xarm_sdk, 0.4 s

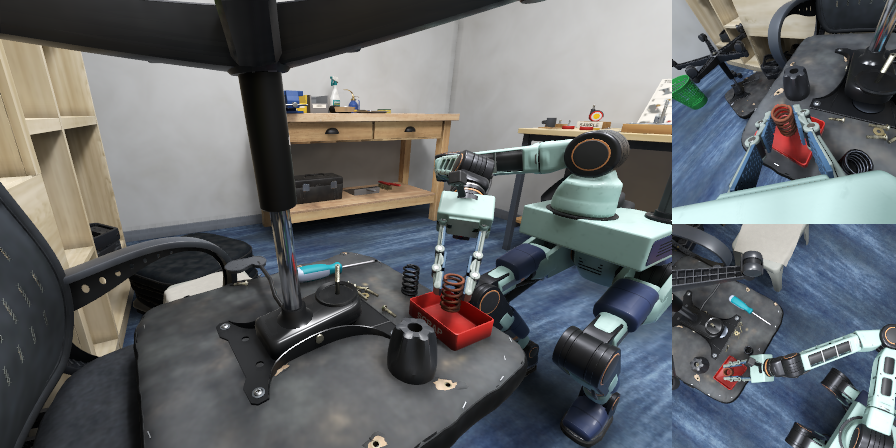R 552 72 621, 66 52 -54, 62 -78 2, 32. Base. Camera 942 390 886, -45 -83 -33, -88 47 0
arm.set_servo_cartesian([552.0, 72.2, 620.8, 178.2, -57.0, 40.1])
arm.set_gripper_position(197)
base.move(0.0, 0.0, 0.0)

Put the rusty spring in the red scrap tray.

arm.set_servo_cartesian([551.2, 70.7, 590.0, 178.1, -56.9, 40.1])
arm.set_gripper_position(0)
base.move(0.1, 0.1, 0.0)
